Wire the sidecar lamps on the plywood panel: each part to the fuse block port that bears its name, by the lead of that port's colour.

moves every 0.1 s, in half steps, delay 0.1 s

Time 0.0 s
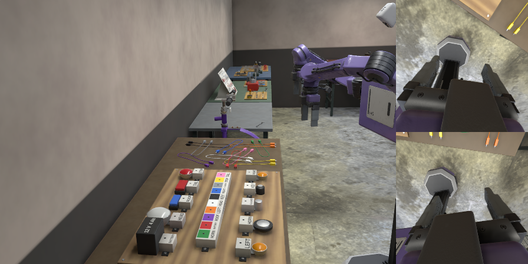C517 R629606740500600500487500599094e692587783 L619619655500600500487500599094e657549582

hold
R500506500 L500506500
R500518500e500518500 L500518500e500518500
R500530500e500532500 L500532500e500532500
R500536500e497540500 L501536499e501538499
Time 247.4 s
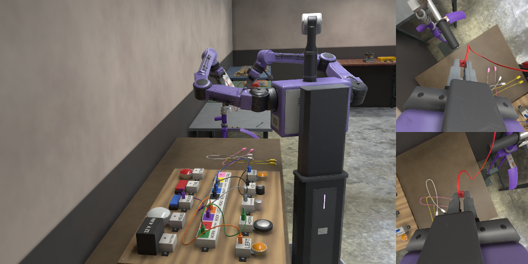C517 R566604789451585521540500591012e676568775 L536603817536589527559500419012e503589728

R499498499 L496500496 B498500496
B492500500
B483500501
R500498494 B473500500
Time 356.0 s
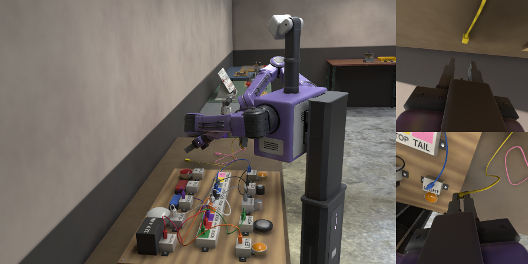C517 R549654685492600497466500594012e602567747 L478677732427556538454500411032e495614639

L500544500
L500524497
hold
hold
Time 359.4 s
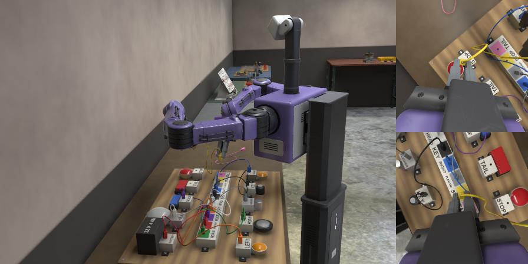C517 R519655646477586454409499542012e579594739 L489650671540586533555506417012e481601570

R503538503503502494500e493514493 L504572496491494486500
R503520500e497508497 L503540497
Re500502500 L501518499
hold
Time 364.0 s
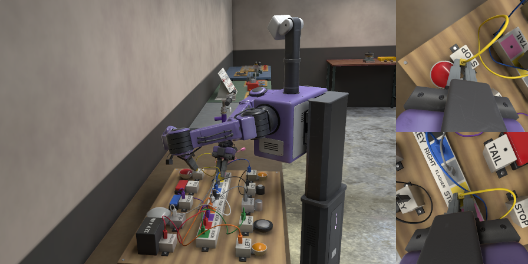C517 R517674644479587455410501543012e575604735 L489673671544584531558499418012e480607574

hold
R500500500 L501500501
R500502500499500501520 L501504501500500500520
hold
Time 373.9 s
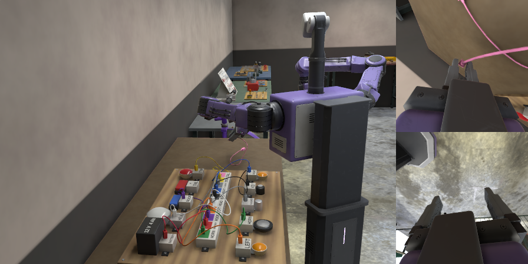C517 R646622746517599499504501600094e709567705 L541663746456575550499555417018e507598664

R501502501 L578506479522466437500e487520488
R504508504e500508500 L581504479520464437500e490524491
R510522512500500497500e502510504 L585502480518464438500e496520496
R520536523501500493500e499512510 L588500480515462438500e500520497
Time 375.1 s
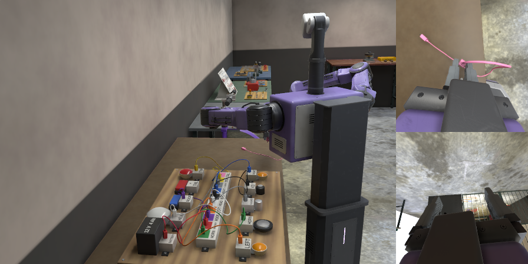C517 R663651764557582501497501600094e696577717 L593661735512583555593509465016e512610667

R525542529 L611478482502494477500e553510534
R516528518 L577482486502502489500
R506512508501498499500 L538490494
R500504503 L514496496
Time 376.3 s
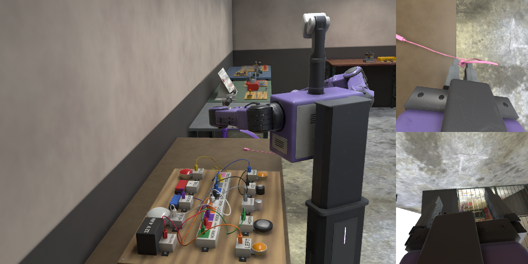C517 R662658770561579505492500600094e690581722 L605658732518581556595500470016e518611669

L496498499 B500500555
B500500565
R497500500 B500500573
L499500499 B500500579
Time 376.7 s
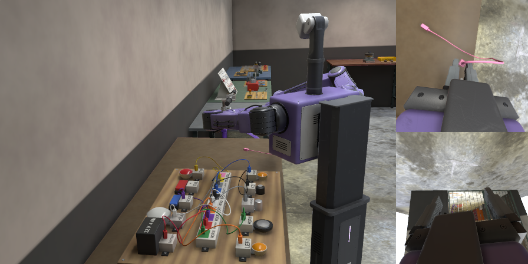C517 R633658775560579515475500597094e670581732 L585658727508581558599500487016e510611650

B500500582
R499498499 B500500583
B500500582
B500500579
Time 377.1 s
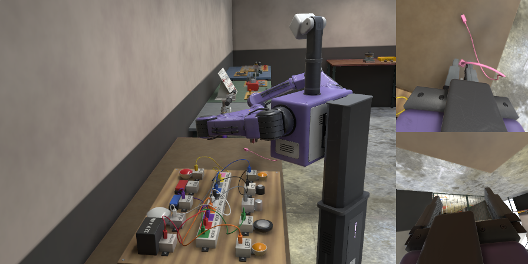C517 R596658774555579528454500589094e641581740 L560658716494581559600500510016e505611624

B500500573
B500500565
B500500556
R503500500 B500500545
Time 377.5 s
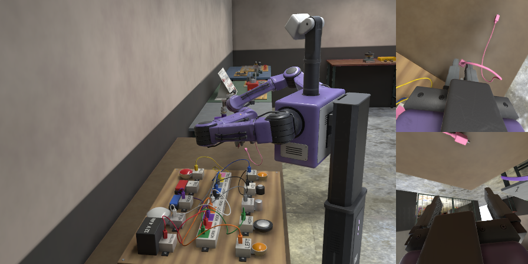C517 R566657766548579538438500578094e617581742 L541658703483581557596500528016e505611602

R504500501 B500500533
B500500519
L503500503
R503502503
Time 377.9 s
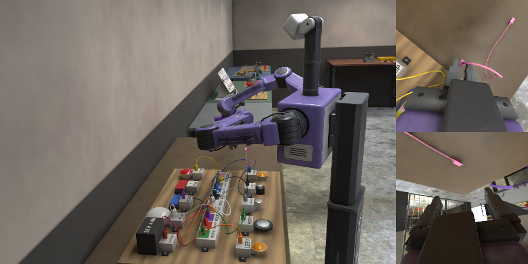C517 R557657762546579541433500574094e609581742 L536658698480581555594500534016e506611594

L503500503
hold
hold
hold
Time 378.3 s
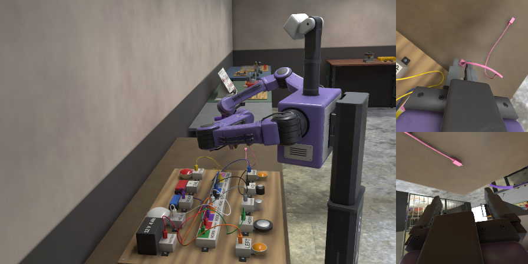C517 R557658763546579541433500574094e609581742 L536658698480581555594500534016e506611595

R503508500501498499460
R507518501504492498460
R510532504510478495460
R512540505515462492468
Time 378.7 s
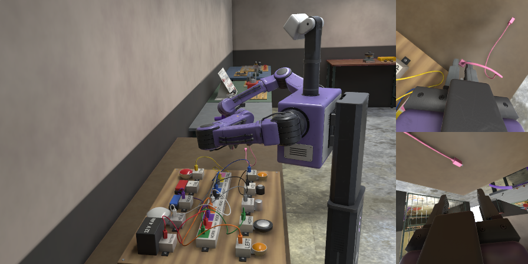C517 R558660763545577545429499571054e610582742 L536658698480581555594500534016e506611595

R512546508521448489500
R510546507525440487500e516528512
R509546508528436487500e520530513
R507546507528436487500e519530512
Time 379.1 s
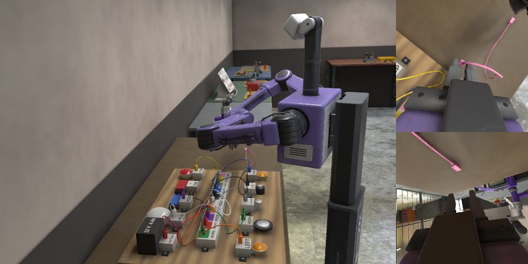C517 R560669765530566569409497542032e612587744 L536658698480581555594500534016e506611595

R506556505524442489500e507532507
R506568503519452491500e499538504
R504570501513470495500e489538501
R503560500e486534498
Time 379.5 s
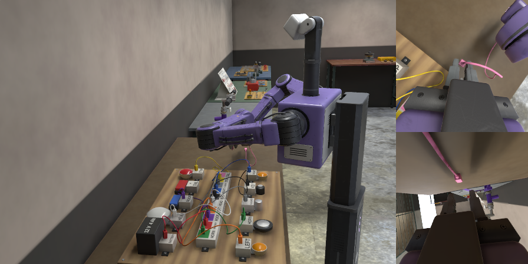C517 R561680765510555583401500512032e612593745 L536658698480581555594500534016e506611595

R500540500
R500522500500500500500
R500508500
hold
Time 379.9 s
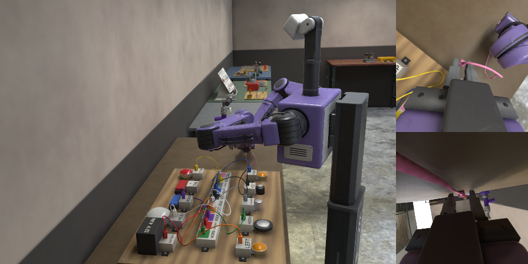C517 R561685765509554583401500511032e610596745 L536658698480581555594500534016e506611595

hold
hold
R500500500500500500468
hold
hold
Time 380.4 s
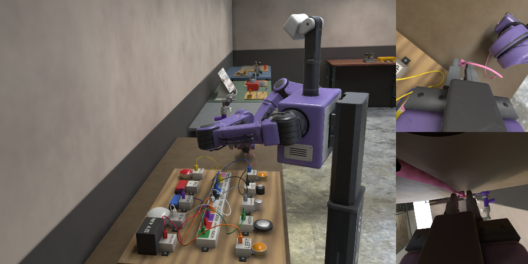C517 R561686765509554583401500511012e610596745 L536658698480581555594500534016e506611595

hold
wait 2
R499476499497500506500 L492494490
R499446499494502513500 L479488478500500503500
R497404497490506526500e577452519 L454472450495506509500
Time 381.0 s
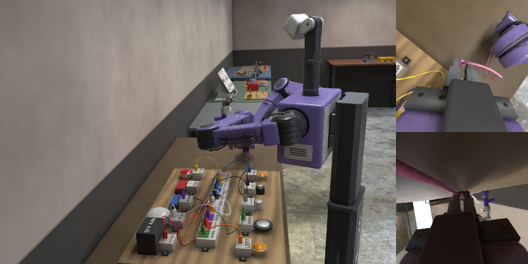C517 R561680765507557582401495511012e613594745 L534657696479581555594501534016e505610593

R495376490483508536500e604450519 L434460424490514517500
R486364468475506542500e611456514 L422454410480526525500e475458412
R473370443467502543500e599464507 L424456412473534527500e480456417
R459396409459492536500e568476500 L430460423469542523500e491460427
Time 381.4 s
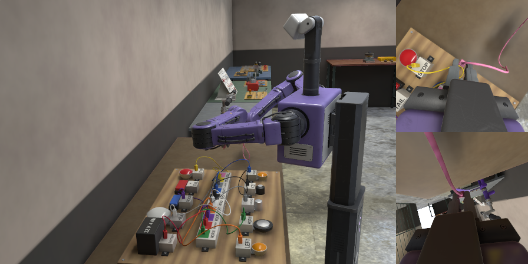C517 R559660761495567574405475516012e632586748 L523650683476583551597515521016e501603579

R446420384453484528500 L436464428467544519500e494466435
R440444361450476517500 L440466432469546513500e497474438
R436454353448472512500e491480498 L440466432472546510500e501480439
R436460347448470510500e471476493 L441466431476548505500e504486436
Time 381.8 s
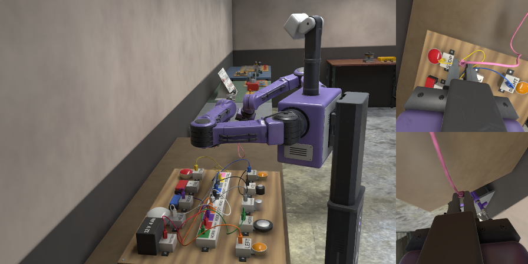C517 R549647738477584550407467514012e634581747 L512644670481589541596526490016e501598567

R439462344447470508500e464478492 L443464432480548501500e507490436
R439460344446470505500e453474490 L444464433486548498500e510496436
R442460344445472504500e450484490 L443464435490548496500e511500440
R442458344444476506500e446490488 L443464435495548493500
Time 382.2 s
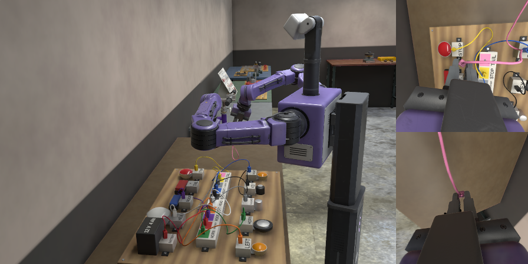C517 R538640711468593517406466508012e627577745 L501637658492593536588523459016e502597556

R442456344442478504500e441496487 L442464433498548493500
R442454344438480503500e437504486 L443464432504550493500
R444456344438482500500e430514485 L441468431508550494500
R444462344439486499500e421518480 L438488428509550490500
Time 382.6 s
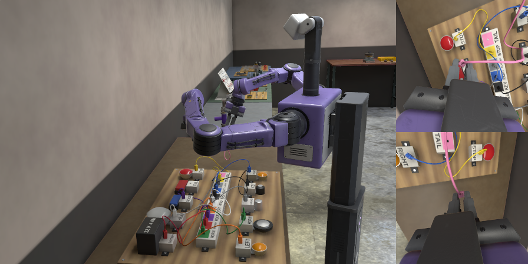C517 R528632684466592479406467509012e616577743 L491631646508592538573521435016e505598546

R446476348446486494500e411526473 L440518429508548485500
R456526370455492484500 L459570444502542477500
R468580401463498472500 L480614466496532469500
R486628444477506463500 L499630486490516464500
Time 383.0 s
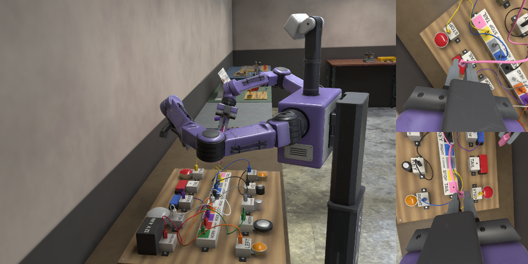C517 R520634660476585453403478511012e600582738 L483640636530589535556514418016e506603544

R497644476485510460500e444568476 L506618497488500465500e494544530
R505630494494510468500e461560483 L507590501492494476500e497538521
R507598495496506480500 L504564498495494487500e501530511
R504554498 L503534497
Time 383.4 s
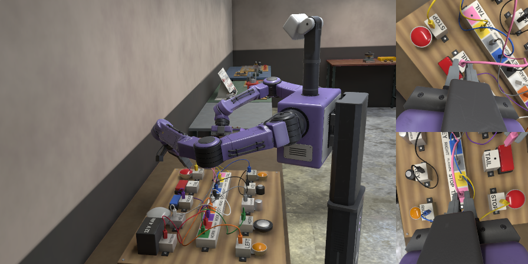C517 R519657657490584447401499517012e592593734 L483658635545584531557500418016e505610548

hold
R501504501
hold
hold
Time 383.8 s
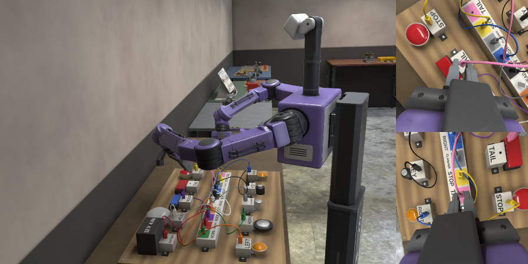C517 R520660657491585447402500517012e591594734 L484660635544584531557500418016e505611548

R499514499 L499514501
R499530499 L500530503
R500546500 L500544503
R500546500 L500546503
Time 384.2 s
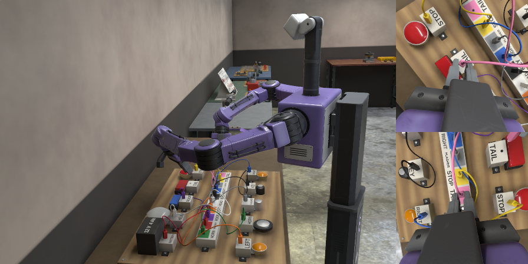C517 R519664657491585447401500517012e591596734 L484664635545584531557499418016e505612549

R501542499 L500540503
R501534499 L501534501
R500528500 L500528500
R501524501 L501524499
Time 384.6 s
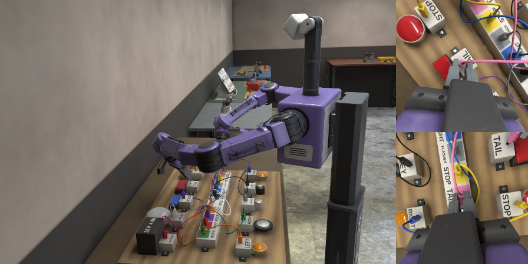C517 R520671657491585447401500517012e590599733 L484671636545584531557500418016e505614550

R500516500 L500516500
R501512501 L501514499499500501500
R501512501503500497500
hold
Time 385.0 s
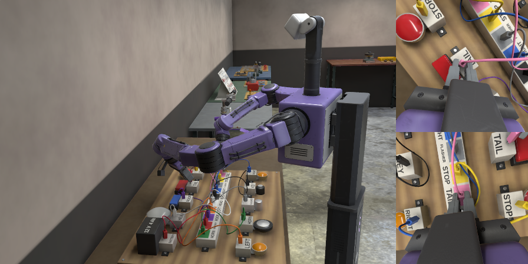C517 R520672657490584447402499518012e590600733 L484671636544584531558501418016e505614550

hold
L500522500
L500530500
L500540500
L500546500e504522504
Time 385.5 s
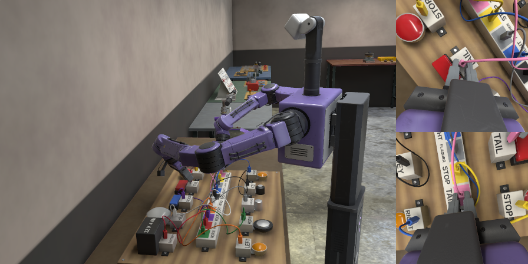C517 R520672657489584447402499518012e590600733 L484671635544584532557501418016e505615550

L501542501
hold
hold
R500522500 L501528501
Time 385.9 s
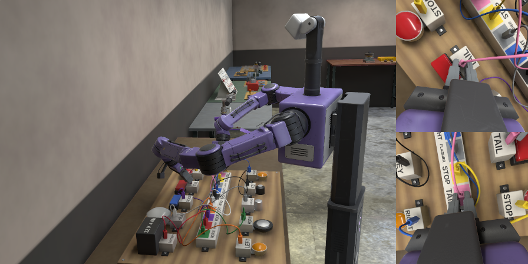C517 R520672657489584447402499518012e590600733 L483673635545583532557501418016e506616550

R500532500e496518496 L501522501
R500542500e494524495 L501516501
R500550500 L501512501
R501546499
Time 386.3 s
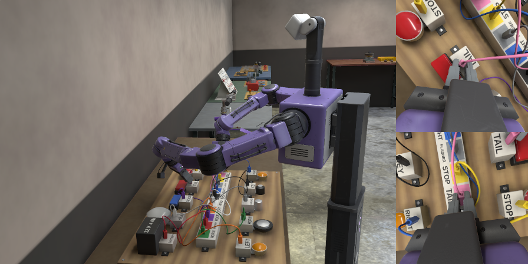C517 R520673657489584446402499518012e590602733 L483673635544584532558501418016e506617550

hold
hold
R501528499 L500508503
R501518499 L500504503
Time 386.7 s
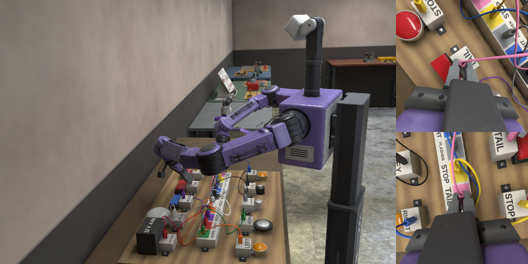C517 R520674657489583446402499518012e590602733 L483673635543584532558501418016e506617550

R500508497 L500500503
R500500497 L501498501
R500498497
hold
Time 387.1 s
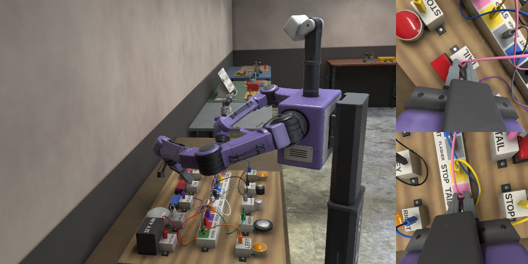C517 R520673657491584447402500518012e590601733 L483673635544584531557500418016e506616550

L501498501
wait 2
L501500501
R500502497500500500520 L501502501500500500516
L501504501
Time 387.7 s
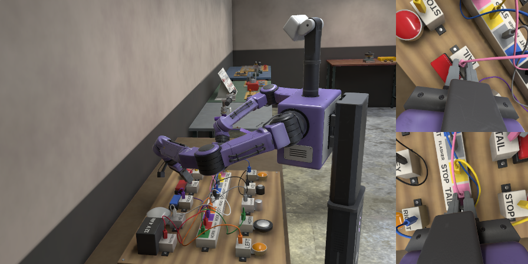C517 R520673657491585448402500518013e589600733 L483673635544584530557500418019e506616550

hold
hold
R501498501 L500498500
R501490501 L499488499
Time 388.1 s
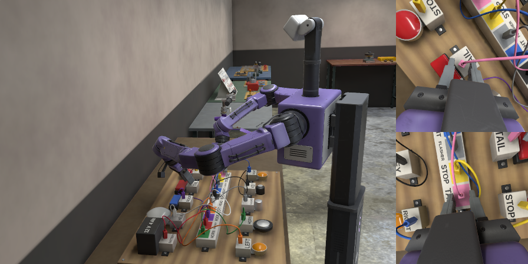C517 R519674657491585448402500518032e589601733 L484674636544584530557500418032e506616550

R502474504 L497472494
R503438511 L492436490
R508400518e525454517 L491402486
R521368524e542440525 L495370479e500454479
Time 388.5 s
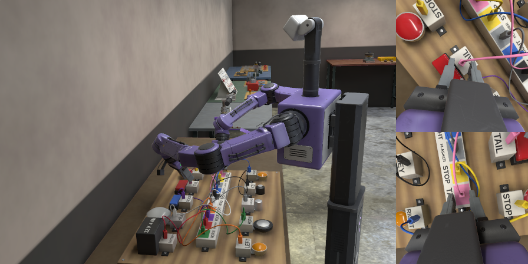C517 R520667658491585448402500518032e592595734 L483667635544584530557500418032e505612548

R535356529e554436527 L504356469e506450470
R547360532e561436528 L514356461e505450464
R551372530499500499540e562444524 L516370458501500499540e510452466
R542402522499500499540e547462516 L514404467501500499540
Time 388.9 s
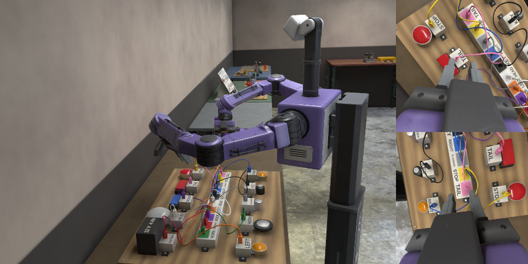C517 R526642664490585448402499518032e602584739 L483642629543585531558500418032e506603542

R529434516500500497540 L510436477500500497540
R515468508500498497526 L507468490499500499532
hold
hold
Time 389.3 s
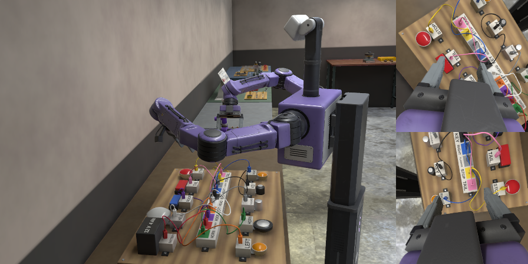C517 R531631666491585448402500518094e607581740 L485630625544584531558500418092e507600540

R500500500500500500500
hold
hold
hold
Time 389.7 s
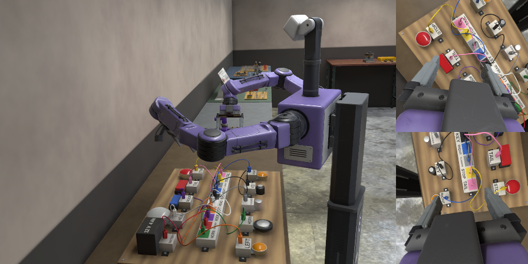C517 R531631666491585448402500518094e607581740 L485630625544584531558500418094e507600540

hold
hold
hold
hold
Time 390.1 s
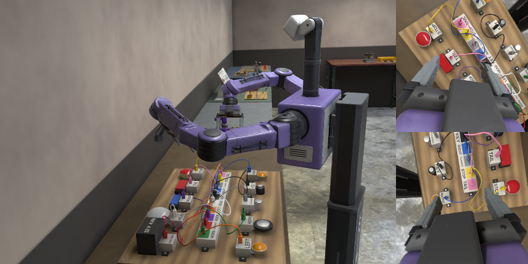C517 R531631666491585448402500518094e607581740 L485630625544584531558500418094e507600540

hold
hold
hold
hold
